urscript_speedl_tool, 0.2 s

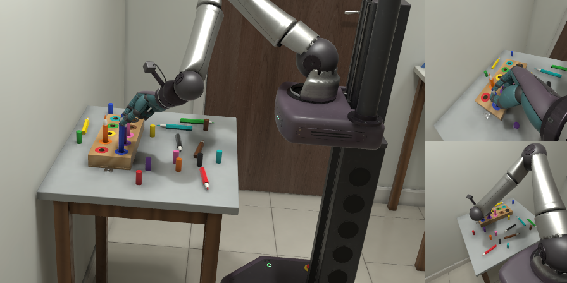R -196 651 1442, -67 72 -17, -23 1 97, 0, tips 15 35 124, 16 58 125, 7 43 68, -10 41 60, -21 40 55. Base. Camera 790, 3 44 90, 100 -8 0

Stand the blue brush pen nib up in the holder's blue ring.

speedl(in_tool([-0.003, -0.001, 0.004, 0.00, 0.00, 0.00]), a=5)
rq_move(254)
set_thumb([0.000, 0.000, 0.000])
set_index([0.000, 0.000, 0.000])
set_middle([0.000, 0.000, 0.000])
set_ring([0.000, 0.000, 0.000])
set_little([0.000, 0.000, 0.000])
set_base([0.000, 0.000, 0.00])
